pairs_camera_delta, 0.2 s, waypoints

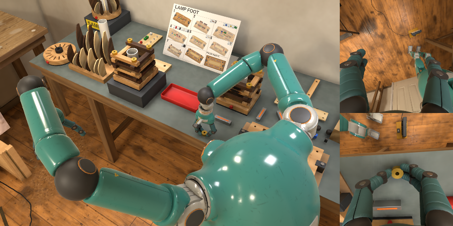R 161 92 1413, 6 69 72, -83 -37 42, 17, tips 0 -17 145, 12 16 146, -12 17 146. L -351 96 975, 6 68 73, 84 -42 33, 126, tips 0 75 145, 12 -74 147, -12 -74 147. Base. Camera 1112, -5 -69 -73

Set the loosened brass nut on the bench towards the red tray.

R: position x=+1 y=+2 z=+2 rotation rx=-0.1 ry=+0.0 rz=-0.2 grip=-14 thumb thumb_x=+0 thumb_y=+2 thumb_z=-1 index index_x=+0 index_y=-1 index_z=+0 middle middle_x=+0 middle_y=-1 middle_z=+0 | L: position x=+0 y=-1 z=+0 | base forward=+0 left=+0 turn_left=+0.0
